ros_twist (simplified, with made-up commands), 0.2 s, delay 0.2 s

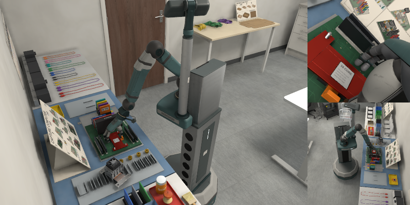R 211 486 30, 3 -1 -100, 28 96 0, 73, tips 16 2 125, 24 90 126, 7 90 125. Base. Camera -748 1117 1064, 58 -59 -57, -72 -70 -1

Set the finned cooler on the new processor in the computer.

twist: {linear: {x: -0.002, y: -0.003, z: 0.123}, angular: {x: 0.00, y: 0.00, z: 0.00}}
gripper: {position: 0.072}
thumb: {thumb_x: 0.000, thumb_y: 0.000, thumb_z: 0.000}
index: {index_x: 0.000, index_y: 0.000, index_z: 0.000}
middle: {middle_x: 0.000, middle_y: 0.000, middle_z: 0.000}
cmd_vel: {linear: {x: 0.000, y: 0.000}, angular: {z: 0.00}}
